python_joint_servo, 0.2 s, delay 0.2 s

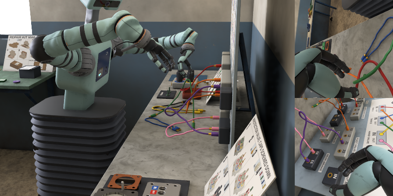R joints 105 116 -80 98 151 -68 -62, 479 -460 386, 58 -20 -79, 33 94 0, 27, tips 13 20 104, 18 59 105, 3 59 105. L joints 64 67 -37 105 141 -89 -56, 484 170 225, 38 -20 -91, 53 85 4, 30, tips 13 -18 104, 18 -60 105, 3 -60 105. Torso joints 212. Base. Camera 674 -1737 659, -19 94 -28, 98 20 -2
right.servo_j([1.824, 2.031, -1.396, 1.712, 2.627, -1.194, -1.085])
right.gripper.move(0.027)
right.move_thumb(0.013, 0.020, 0.104)
right.move_index(0.018, 0.059, 0.105)
right.move_middle(0.003, 0.059, 0.105)
left.servo_j([1.123, 1.176, -0.653, 1.838, 2.453, -1.550, -0.986])
left.gripper.move(0.030)
left.move_thumb(0.013, -0.018, 0.104)
left.move_index(0.018, -0.060, 0.105)
left.move_middle(0.003, -0.060, 0.105)
torso.move(0.212)
base.move(0.000, 0.000, 0.000)

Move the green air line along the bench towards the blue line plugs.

right.move_thumb(0.012, 0.020, 0.104)
right.move_index(0.017, 0.058, 0.106)
right.move_middle(0.003, 0.058, 0.105)
left.servo_j([1.052, 1.150, -0.656, 1.842, 2.390, -1.513, -1.038])
left.move_index(0.019, -0.061, 0.105)
left.move_middle(0.003, -0.061, 0.105)
